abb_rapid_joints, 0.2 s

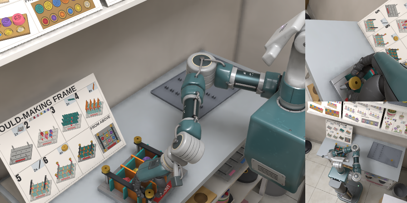R joints 93 -19 -96 105 54 -85 95, 297 306 94, 0 -1 -100, 84 54 -1, 32, tips 14 24 124, 24 70 125, 5 71 125, -10 43 56, -22 42 52. Torso joints 668. Base. Camera -220 868 1034, 53 -59 -61, -75 -66 -1
MoveAbsJ [93.3,-18.8,-96.4,105.3,54.1,-84.7,95.3], vmax, fine, tool0;
g_MoveTo 31.6;
Set_thumb [14.3,24.0,123.7];
Set_index [24.1,70.2,125.1];
Set_middle [5.4,70.8,124.7];
Set_ring [-10.3,42.6,56.5];
Set_little [-22.0,42.0,51.5];
Set_torso [667.5];
Set_base [0.0,0.0,0.0];

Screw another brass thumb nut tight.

MoveAbsJ [93.1,-13.4,-96.4,107.3,54.4,-72.4,77.8], vmax, fine, tool0;
g_MoveTo 38.9;
Set_thumb [15.3,20.0,123.8];
Set_index [24.2,74.0,125.0];
Set_middle [6.1,74.0,125.1];
Set_ring [-10.4,41.6,61.5];
Set_little [-21.0,39.0,55.5];
Set_base [0.1,0.0,0.0];
